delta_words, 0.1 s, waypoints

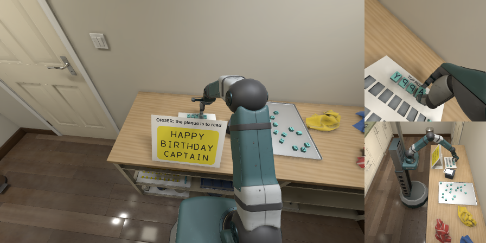R 122 691 643, -9 97 -23, 7 24 97, 8, tips 15 30 124, 15 61 125, 7 45 63. Base. Camera 747, 0 77 64, 100 0 0

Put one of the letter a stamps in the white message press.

R right 2 down 4 away 1 tipaway 6 close 8t501508498i501491497m500500500 B500500500
